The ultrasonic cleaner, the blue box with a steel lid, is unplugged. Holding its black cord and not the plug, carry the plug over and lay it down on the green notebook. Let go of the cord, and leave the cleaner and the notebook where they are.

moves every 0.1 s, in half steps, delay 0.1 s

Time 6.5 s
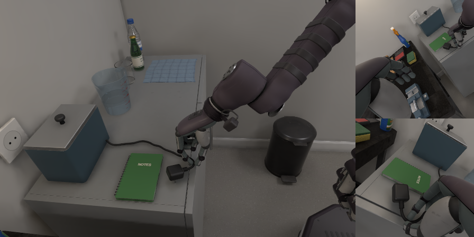C539 R498616349497599483402500519000t516531641i516549642m506536575r491532565l478532559e604517380 L556557283500600500599500487114t515524637i521391641m504391641r487390636l472389618e669490248

R502494502m500500496r500501497l500501497
R498480502500502502500t501525491m500500496r500501497l500501497
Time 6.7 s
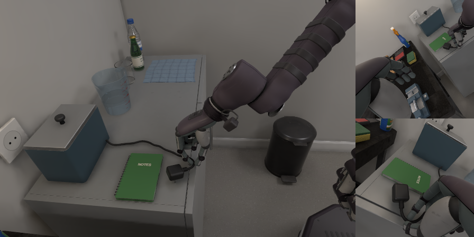C539 R498616349497599483402500519000t516531641i516549642m507536572r491533563l478533557e604517380 L556557283500600500599500487114t515524637i521391641m504391641r487390636l472389618e669490248

R493462506501506504500m500500496r500501497l500501497
R484436510501510506500m500501496r500501497l500501497
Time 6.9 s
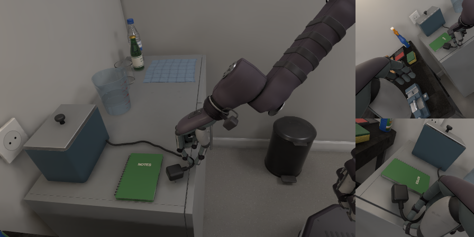C539 R497615349496599483402500519000t516531641i516549642m507536569r491534561l478534555e605517380 L556557283500600500599500487114t515524637i521391641m504391641r487390636l472389618e669490248

R471418517504516507500r500501498
R453412527504520509500m500502498r500502498l499501498
